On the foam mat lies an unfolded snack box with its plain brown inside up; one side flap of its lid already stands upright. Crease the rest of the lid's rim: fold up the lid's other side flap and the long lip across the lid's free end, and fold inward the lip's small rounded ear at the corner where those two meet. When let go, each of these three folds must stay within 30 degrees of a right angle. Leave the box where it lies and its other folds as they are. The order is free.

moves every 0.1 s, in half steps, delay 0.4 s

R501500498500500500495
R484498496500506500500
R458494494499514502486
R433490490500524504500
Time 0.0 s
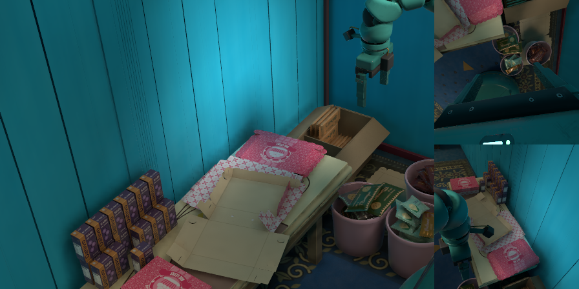C536 R579759643500600500561500579110e633702642

R413488489500532504491
R401486487500536504500
R396484487501536507491
R395482489501538507500
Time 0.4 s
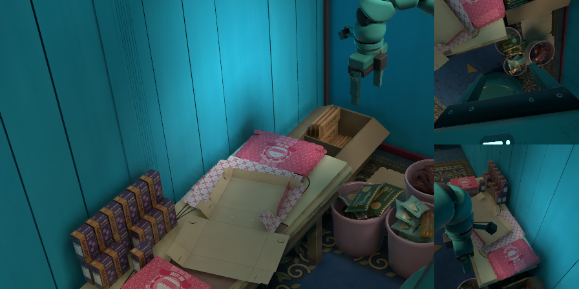C536 R571757642498600499568502573096e626702643

R395482489501538507491
R396482487501538507500
R396482487501536507491
R395482489501536507500
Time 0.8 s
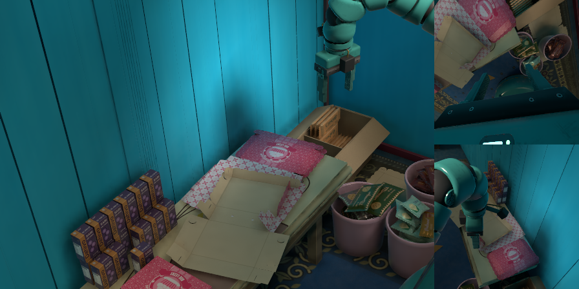C536 R546754640495600499587505548070e606701640

R395482489501538507491
R397482490501538507500
R396480492503538508491
R399484491501536507500
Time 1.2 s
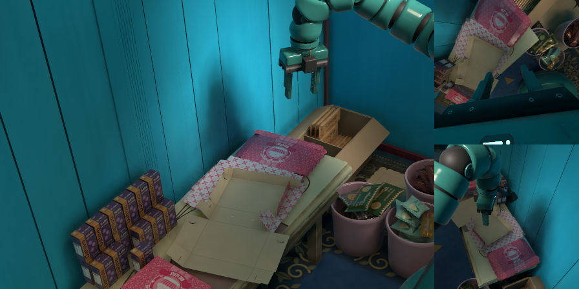C536 R527751638491600499596509526060e585700633

R400482489501536507500
R408484491502534505491
R415486490504532506500
R423486492504530506495
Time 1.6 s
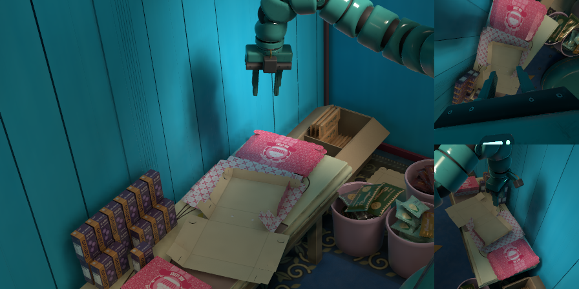C536 R505747636488599501599512499042e564696620

R428486495504526506500
R439486496502522505500
R463490497503514504500
R486492502
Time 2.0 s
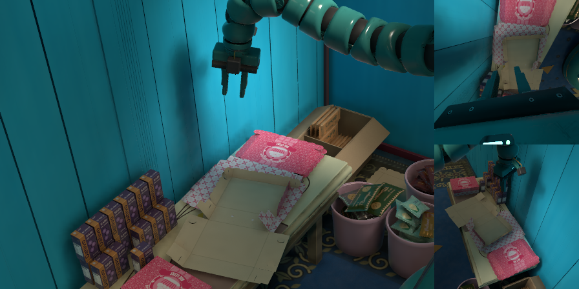C536 R484745633486599504595515472028e545686606

hold
hold
hold
hold
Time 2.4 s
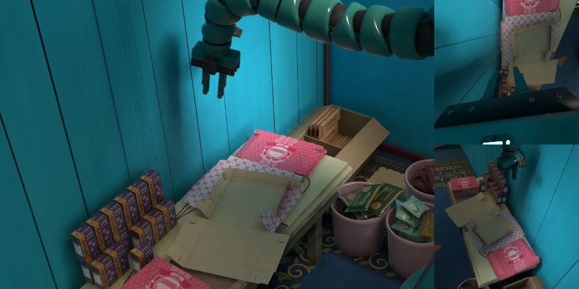C536 R477743633485599506592517465028e536678602

R503502499
hold
hold
hold
R502502496
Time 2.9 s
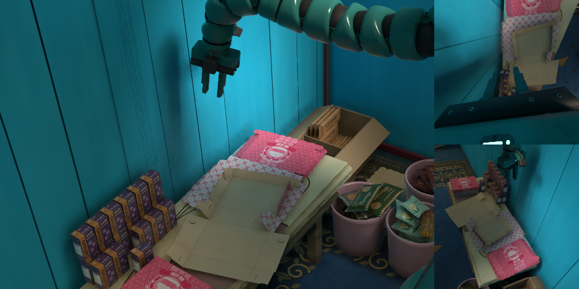C536 R477743633484599506592517465028e537678602

R502508496e496504503
R503518499e497516505
R503528499e497524505
R503536499e496526503
R503544499e495530502
R503546499e496534503
